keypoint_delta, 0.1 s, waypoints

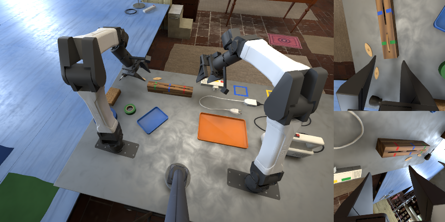R 182 496 503, -53 79 30, -84 -43 -34, 75. L -108 506 556, 41 90 12, -47 32 -82, 52. Camera 632, 0 84 55, 100 0 0

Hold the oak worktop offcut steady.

R465513528464480520501508448 L508508516528482505487511460
